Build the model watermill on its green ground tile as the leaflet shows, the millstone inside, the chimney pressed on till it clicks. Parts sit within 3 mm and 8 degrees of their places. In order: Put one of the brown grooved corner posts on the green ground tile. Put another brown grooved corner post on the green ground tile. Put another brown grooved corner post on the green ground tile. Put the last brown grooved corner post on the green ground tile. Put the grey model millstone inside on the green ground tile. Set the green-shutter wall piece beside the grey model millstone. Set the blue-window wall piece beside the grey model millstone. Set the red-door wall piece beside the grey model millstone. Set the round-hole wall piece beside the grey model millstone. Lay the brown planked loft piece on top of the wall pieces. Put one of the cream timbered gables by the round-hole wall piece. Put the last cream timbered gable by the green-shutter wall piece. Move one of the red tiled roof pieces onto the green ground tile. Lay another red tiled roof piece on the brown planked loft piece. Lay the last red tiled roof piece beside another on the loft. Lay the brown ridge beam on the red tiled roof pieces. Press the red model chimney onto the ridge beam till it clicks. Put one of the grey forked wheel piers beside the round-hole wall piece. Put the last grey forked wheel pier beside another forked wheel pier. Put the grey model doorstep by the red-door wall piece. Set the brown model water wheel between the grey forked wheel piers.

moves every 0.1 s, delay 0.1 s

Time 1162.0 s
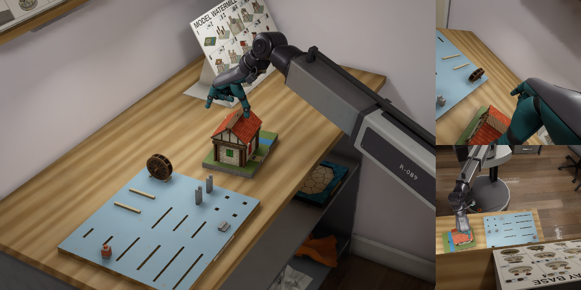C534 R503728629499600500409499541064t515490622i516603619m506537587r492531578l482532570e544685602

R489503487t501509500i500492502
R481507477t500511500i499491503
R475509469500499500500t500511500i500495502
R470511462500498500500t500511500i500496501
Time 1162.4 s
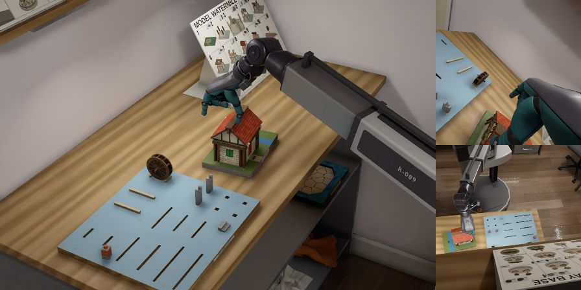C534 R497730622499600500409499541050t515500622i515594621m506537587r492531578l482532570e541686598

R468511460t500511500i500494501
R468511459500498500500t500509500i500491501
R468512459t500507500i500491501
R468512458499498500500t500505500i500492501
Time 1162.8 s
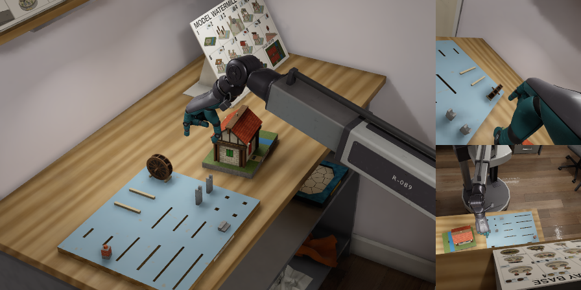C534 R484735606499600500408499538034t515512622i515587622m506536587r492531578l482532570e530690584

R467512458t500504500i500491501
R467512458500498500500t500504500i500490500
R467512458t500504500i500491500
R467512458500498500500t500506500
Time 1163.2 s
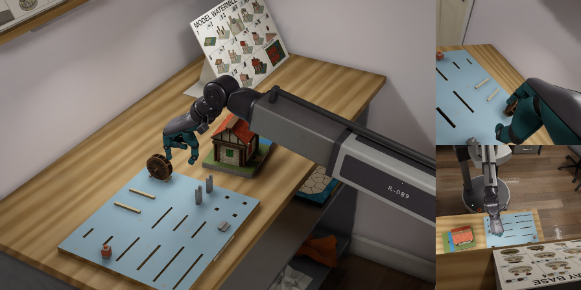C534 R471740588500600500407500536023t515518622i516575623m506536587r492531578l482532570e519694569

R467512458t500506500i500496500
R468512459499498501500t500498499i500494499
R467512458499498501500t500504498i500490498m500499497r500500497l501500498
R468512459t500502500i499500500m501500500r499500500l501500501
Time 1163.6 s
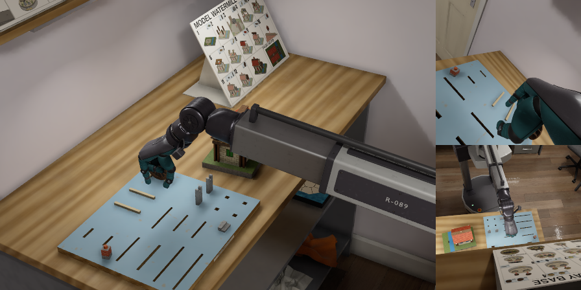C534 R457745570500600499406500534016t515521622i516568623m506536587r492531578l482532570e507698555

R467512458500498500500t500502500i500501500m500500501
R468512459t500505499i500497500m500499499r500500499l501500500
R468512459500498500500t500501500i500503500m500500501r500501500l500500501
R469512460
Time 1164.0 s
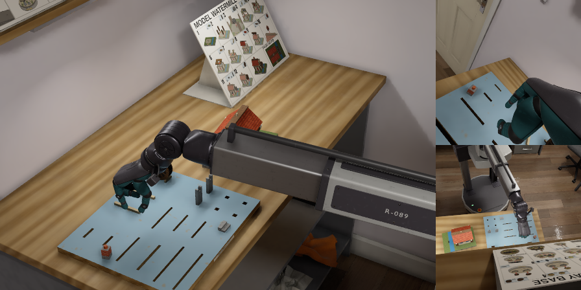C534 R443750553500600500405500532010t515525621i515565623m506536586r491531578l482532570e495702541

R471512462499498501500m500501501
R476511469i500502500
R482511477r500499500
R490510487
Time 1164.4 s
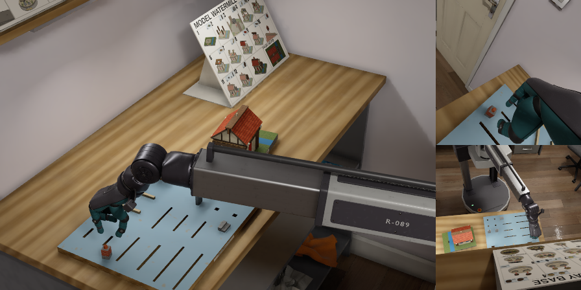C534 R432755538500600499405500530013t515525622i515570623m506536587r491532578l481532571e484707529

R496508495
R499505499r500500499
R500503501
R500502501
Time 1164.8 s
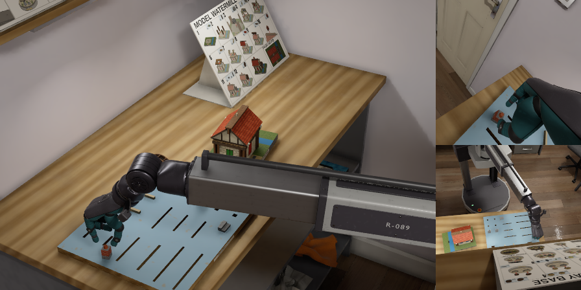C534 R430758536500600499405500530013t515525622i515570623m506537587r491531579l481532571e482710525

hold
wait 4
R500500502
hold
hold
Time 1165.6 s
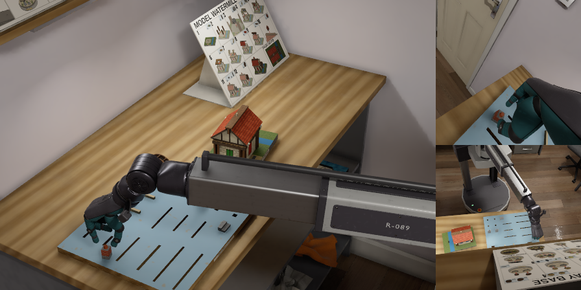C534 R430758536500600499405500530013t515525622i515570623m506537587r491532578l481532571e482710526

hold
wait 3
R501508500501499500500
R501515500501498500500
R501518500
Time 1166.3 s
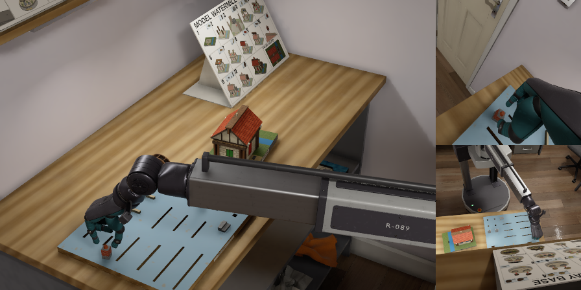C534 R430761536500600500404500529013t515525622i515570623m506537587r491532578l481532571e482711526

R500516500
R500510500
hold
hold
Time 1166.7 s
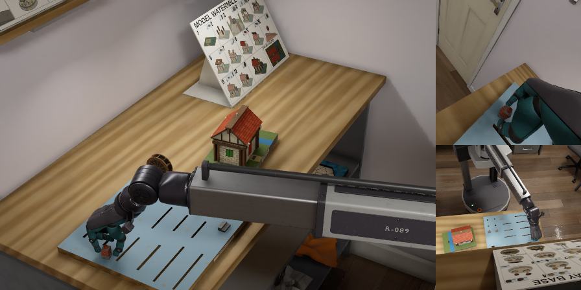C534 R430766536500600500404500529013t515525622i515570623m506537587r491532578l481532571e482717526

Rt500501500i500499500
Rt500504501i500495500
hold
Rt500504500i500495499
R500500501t500506500i501496500
hold
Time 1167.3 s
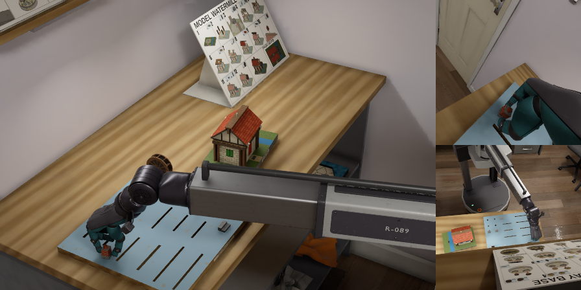C534 R430766536500600500404500529007t515528622i515565623m506537587r491532578l481532571e482717526

Rt500505500i500500501
Ri500498500
Rt500506498i500494499l501500499
Rt502516493i503482495m500498496r500499496l501500497
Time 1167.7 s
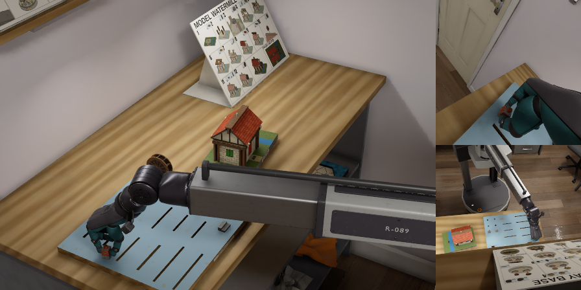C534 R430766536500600500404500529002t515533623i516564622m506537587r491532578l481532571e482717526

Rt503526487i505472490l502499496
Rt503528486i505471489m500498496r500499496l502499496
R500499501t503529486i505471488m500498496r500499496l502500496
R500494501m500498496r500499496l502500496
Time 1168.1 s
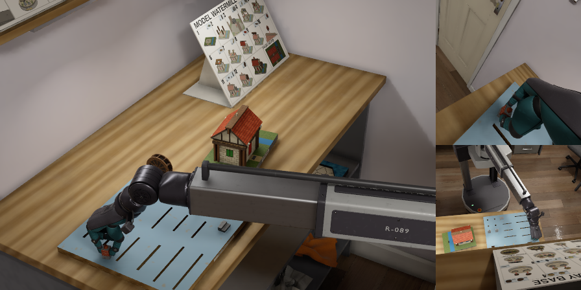C534 R430766536500600500404500529000t515535621i516561622m506535583r491531575l483531567e482717526

R500489501m500499496r500499496l501499496
R500487500t504528486m500499496r500499496l501499496
R500487500m500499496r500499496l500499496
R499490501m500499496r500499496
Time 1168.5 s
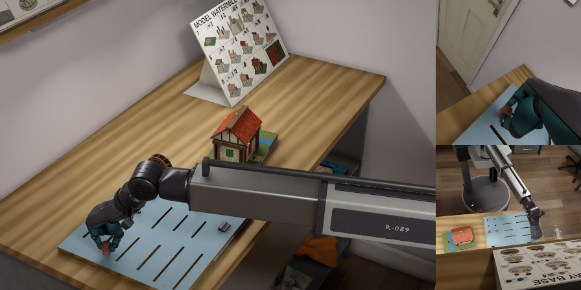C534 R430763536500600500404500529000t514534622i516561622m506533578r492529571l484530562e482714526

R499493501m501499496r500499496l500500498
R500496501t505528486m501499496r500500496
hold
Rm500500497r500500497l501501499
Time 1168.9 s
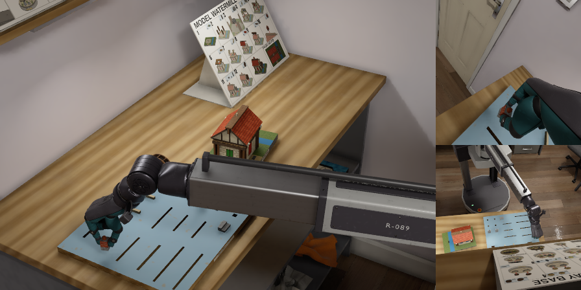C534 R430759536499600500404500529000t515535622i516561622m507532573r492528567l483530558e482711526

hold
hold
Rm500501499r500500497
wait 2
R505497507
R510495514500501500500
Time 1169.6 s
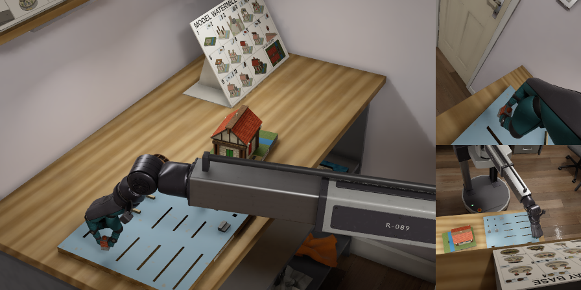C534 R430759536500600500404500529000t515535622i516561622m507533570r492528565l484531556e482711526

R518492524
R524490532500502500500
R529487539500502500500
R531487542500502500500
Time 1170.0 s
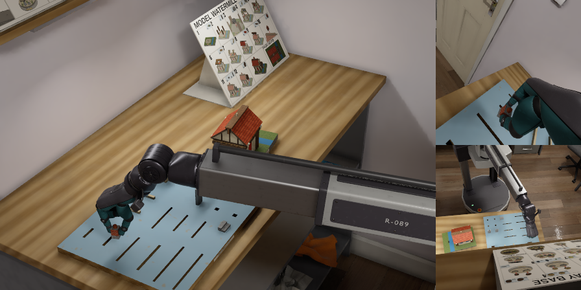C534 R437756545499600500405499530000t515535622i516561622m507533570r492528565l484531556e489708533

R532487543500502500500
R532487542500502500500
R532486542500503500500
R532487542
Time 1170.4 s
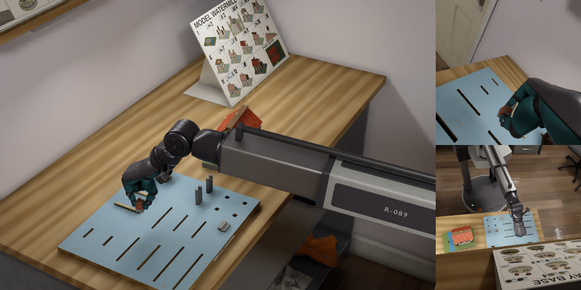C534 R451751562499600500406499533000t515535622i516561622m507533570r492528565l484531556e501704547

R532487542500502500500
R532487543500502500500
R532487543500503500500
R532487543
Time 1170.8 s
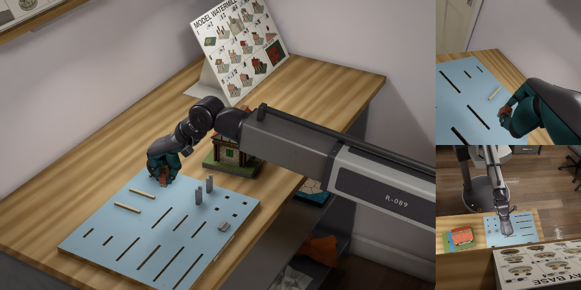C534 R464745580498600500407498536000t515535622i516561622m507533570r492528565l484531556e513699561

R532487542501502499500
R532486542501502499500
R532486542500503500500
R532487543500503500500
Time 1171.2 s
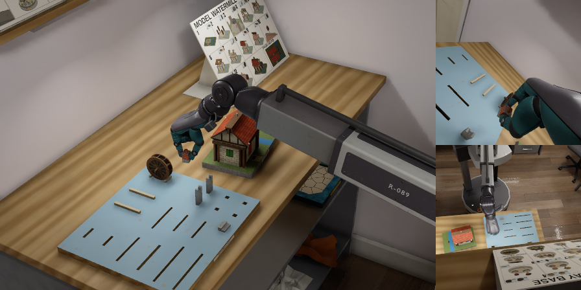C534 R478739597498600500408498539000t515535622i516561622m507533570r492528565l484531556e525695575

R532487542
R532487542500502500500
R532487542500503500500
R531488542
